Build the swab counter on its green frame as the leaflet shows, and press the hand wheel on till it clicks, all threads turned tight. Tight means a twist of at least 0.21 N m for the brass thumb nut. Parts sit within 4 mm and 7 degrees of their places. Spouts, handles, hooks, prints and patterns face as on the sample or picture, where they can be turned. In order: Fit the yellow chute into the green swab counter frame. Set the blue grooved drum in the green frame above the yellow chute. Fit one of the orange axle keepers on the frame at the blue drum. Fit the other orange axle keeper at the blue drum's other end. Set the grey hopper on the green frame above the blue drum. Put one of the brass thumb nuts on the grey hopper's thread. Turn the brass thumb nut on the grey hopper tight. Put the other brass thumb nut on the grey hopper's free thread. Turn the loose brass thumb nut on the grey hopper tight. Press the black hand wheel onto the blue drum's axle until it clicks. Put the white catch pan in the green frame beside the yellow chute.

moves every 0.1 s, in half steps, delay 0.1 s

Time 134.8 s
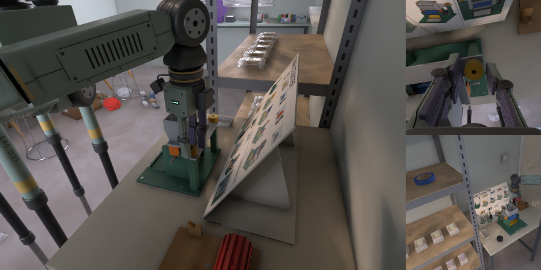C533 R494574355499600500460500408035e421528304

R500500500500376500500e516544491
R500500500500386500483
R500500500500426500500
R500500500500472500500
hold
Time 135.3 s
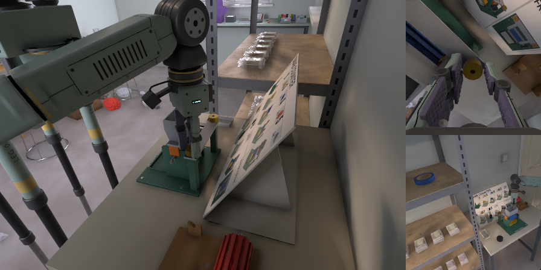C533 R494574355500600500545500411028e424536303

hold
hold
hold
R501500498500502500490
hold
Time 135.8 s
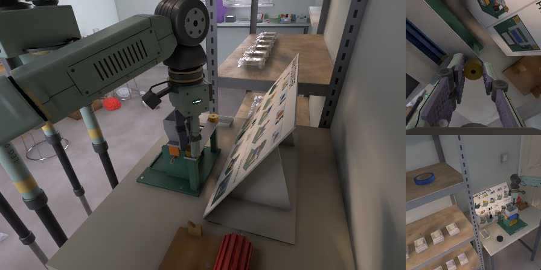C533 R494574355500600500546500411025e425537303

hold
R501500498500500500500
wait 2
R501500498500550500500
R501500498500600500500e483458506
R500500500500620500500
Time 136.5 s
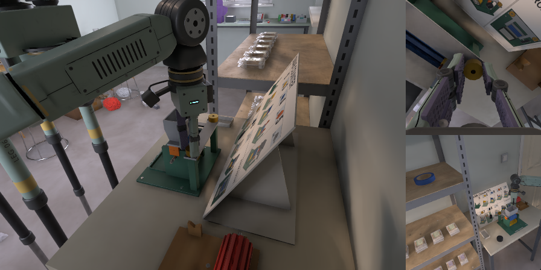C533 R494574355500600500525500403025e424535303

R500500500498624499500
R500500500499622502500e482442515
R500500500499624502500
R502502501498622499500e488456515
R501502503498624499500e495476509
